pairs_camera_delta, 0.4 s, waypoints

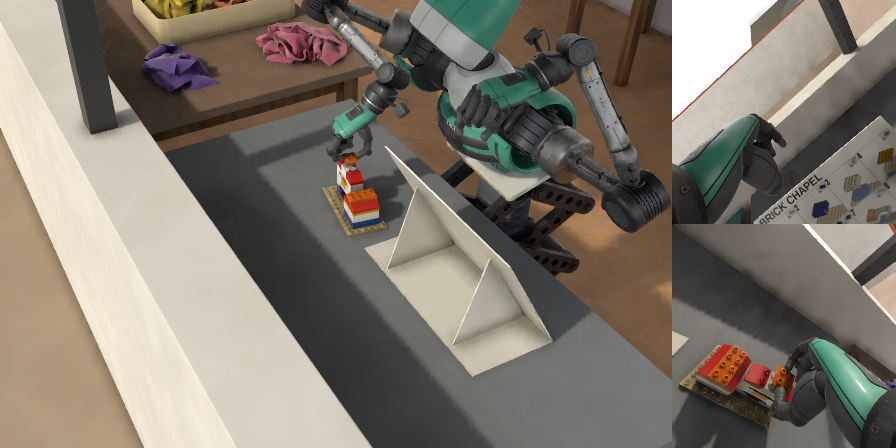R 32 -149 1882, -1 77 63, -95 19 -25, 16, tips 18 25 107, 18 67 108, 7 45 63, -10 42 56, -22 41 51. L 248 -167 1456, -34 79 51, 89 11 43, 24, tips 15 -20 124, 15 -74 125, 6 -43 74, -10 -40 66, -21 -39 60. Base. Camera 1189, 0 -78 -63

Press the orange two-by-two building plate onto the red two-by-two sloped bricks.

R: position x=+0 y=+8 z=+8 rotation rx=-0.7 ry=-1.1 rz=-1.1 grip=-15 thumb thumb_x=+1 thumb_y=+11 thumb_z=-5 index index_x=+2 index_y=-12 index_z=-5 middle middle_x=+0 middle_y=+0 middle_z=+1 ring ring_x=-1 ring_y=+0 ring_z=+1 little little_x=+1 little_y=-1 little_z=+1 | L: position x=+0 y=+0 z=+0 grip=-1 thumb thumb_x=+0 thumb_y=+1 thumb_z=+0 index index_x=+0 index_y=+0 index_z=+0 middle middle_x=+0 middle_y=+0 middle_z=+0 ring ring_x=+0 ring_y=+0 ring_z=+0 little little_x=+1 little_y=+0 little_z=-1 | base forward=+0 left=+0 turn_left=+0.0
